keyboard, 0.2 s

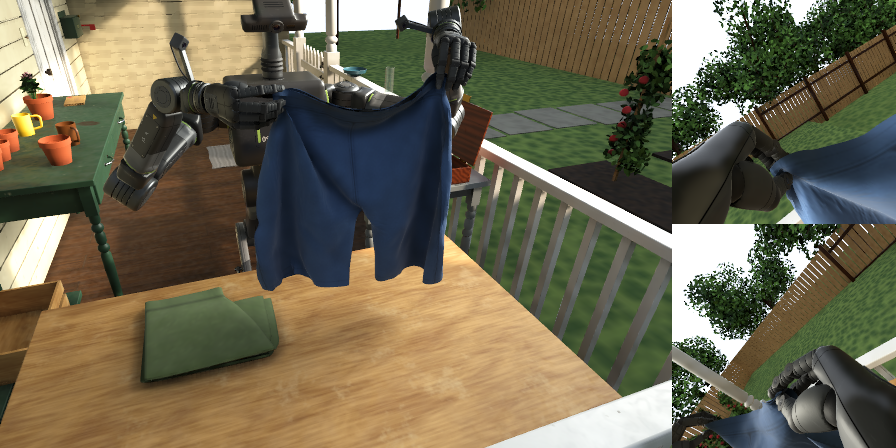R -112 194 832, 98 0 22, 22 0 -98, 0, tips 16 52 120, 28 55 125, 3 57 125, -13 51 122, -28 52 109. L 215 193 907, -14 81 -57, -5 57 82, 0, tips 15 -48 121, 23 -58 127, 5 -58 125, -13 -50 122, -28 -52 109. Base. Camera 756, 0 50 87, 100 0 0

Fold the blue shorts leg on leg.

R> a3 L> a3 r1 B 0 -1 0.1
